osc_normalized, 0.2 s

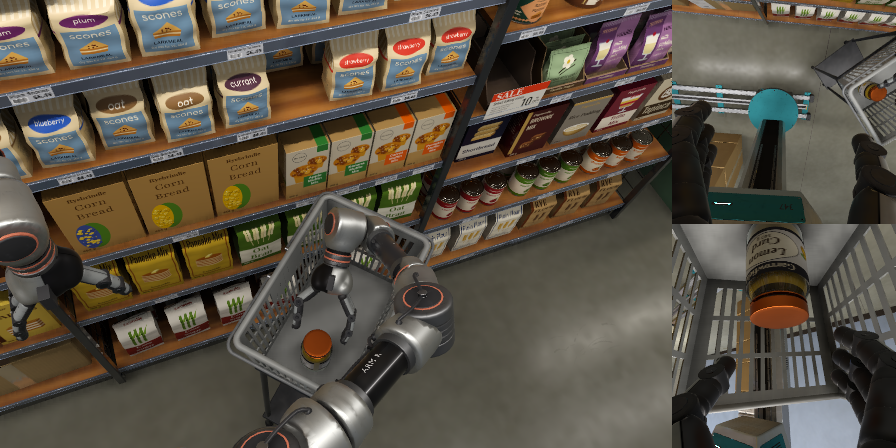R 372 -466 840, -65 44 -62, -56 -83 0, 92, tips 0 -56 145, 23 54 147, 0 54 147, -23 54 147. L 406 -59 1231, 0 0 -100, 0 -100 0, 126, tips 0 76 145, 23 -74 147, 0 -74 147, -23 -74 147. Camera -25 -248 2050, 45 -25 -86, -36 -93 7

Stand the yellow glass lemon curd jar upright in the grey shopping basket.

[-0.001, 0.000, 0.298, 0.000, 0.000, 0.000, -0.48, 0.000, 0.000, 0.000, 0.000, 0.000, 0.000, 0.000, 0.000, 0.000, 0.000, 0.000, 0.000, 0.000, 0.000, 0.000, 0.000, 0.000, 0.000, -1.00, 0.000, 0.000, 0.000, 0.000, 0.000, 0.000, 0.000, 0.000, 0.000, 0.000, 0.000, 0.000]
